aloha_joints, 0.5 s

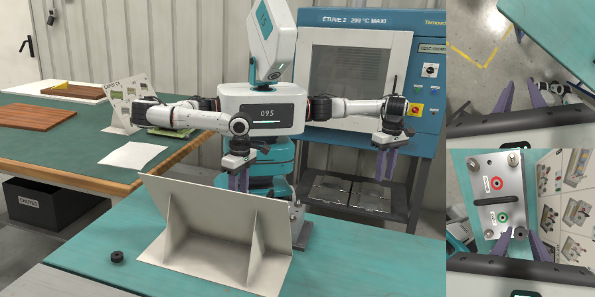R joints 106 40 -98 114 -77 87 -153, 399 -144 1011, 0 0 -100, 72 -69 0, 46. L joints 104 92 -88 126 -81 103 -128, 310 399 1028, 0 0 -100, 28 -96 0, 36. Torso joints 386. Base. Camera 1473 -348 1622, -92 13 -37, 14 99 1
[1.819, 1.601, -1.532, 2.202, -1.410, 1.804, -2.237, 0.28, 1.858, 0.697, -1.709, 1.985, -1.351, 1.525, -2.678, 0.36, 0.386, 0.000, 0.000, 0.000]

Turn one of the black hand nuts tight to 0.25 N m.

[1.819, 1.601, -1.532, 2.202, -1.410, 1.804, -2.237, 0.28, 1.859, 0.696, -1.710, 1.985, -1.350, 1.525, -2.670, 0.17, 0.386, 0.000, 0.000, 0.000]
